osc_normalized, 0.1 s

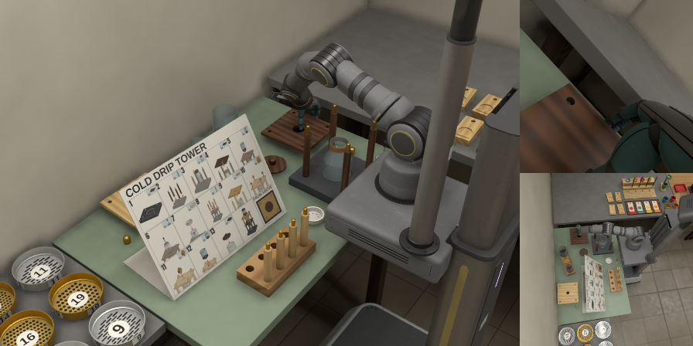R 523 -255 32, 0 0 -100, 0 -100 0, 61, tips 13 5 105, 20 78 106, 6 78 105. Base. Camera -425 1202 1237, 48 -61 -63, -79 -61 -1

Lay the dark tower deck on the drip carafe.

[0.000, 0.001, 0.079, 0.000, 0.001, 0.021, -0.14, 0.000, 0.000, 0.000, 0.000, 0.000, 0.000, 0.000, 0.000, 0.000, 0.000, 0.000, 0.000]
